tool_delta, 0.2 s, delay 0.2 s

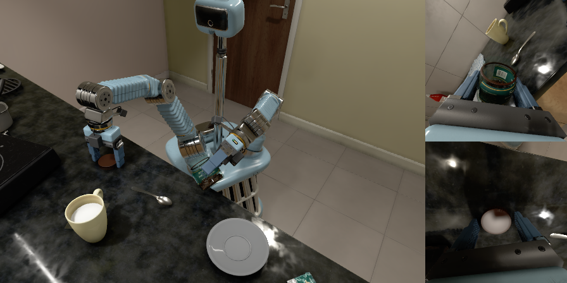R -322 592 655, -4 100 -4, 96 2 -29, 78. L -8 529 538, -67 28 -69, -17 85 50, 70. Camera 611, 1 62 79, 100 -2 0

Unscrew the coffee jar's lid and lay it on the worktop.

R487515470492483522481 L500500500500500500490
